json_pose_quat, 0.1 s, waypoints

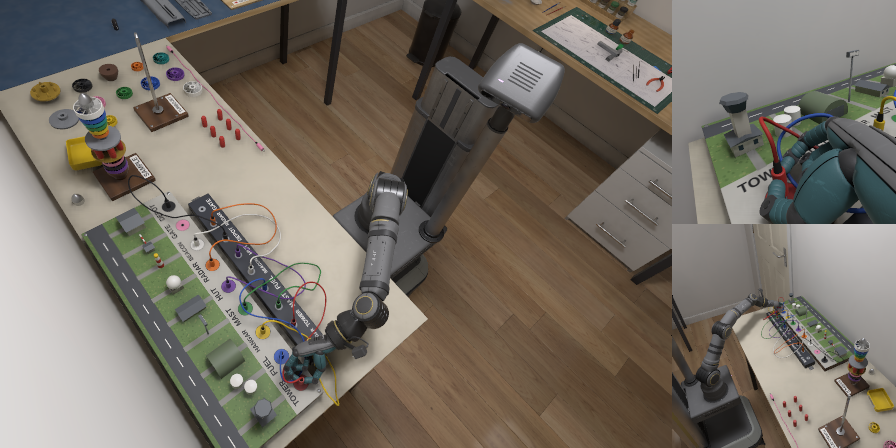R 644 294 46, 63 46 -63, 60 -80 2, 2, tips 15 28 90, 16 48 91, 6 37 53. Base. Camera 805 411 987, -43 -33 -84, -75 65 13
{"arm": {"position": [0.644, 0.294, 0.046], "rotation": [0.129, -0.854, -0.290, -0.412], "gripper": 0.002, "thumb": [0.015, 0.028, 0.090], "index": [0.016, 0.048, 0.091], "middle": [0.006, 0.037, 0.053]}, "base": [0.000, 0.000, 0.000]}

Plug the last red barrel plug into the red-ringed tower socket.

{"arm": {"position": [0.645, 0.295, 0.043], "rotation": [0.128, -0.853, -0.290, -0.415], "gripper": 0.000, "thumb": [0.015, 0.037, 0.086], "index": [0.017, 0.039, 0.087]}}
